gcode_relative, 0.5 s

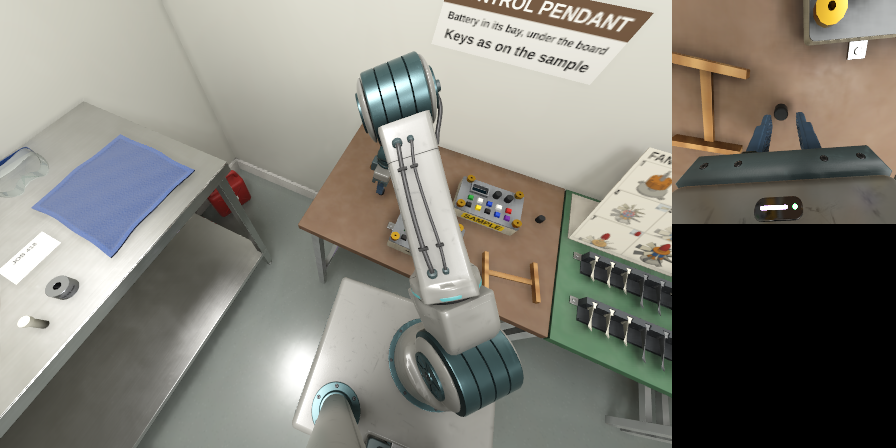R 547 208 45, 0 0 -100, -99 11 0, 33. Base. Camera -15 172 785, 45 16 -88, 33 -94 0

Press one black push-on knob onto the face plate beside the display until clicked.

G91 G1 X1.6 Y-1.6 Z-11.3 A0.0 B0.0 C-0.5 S37.9
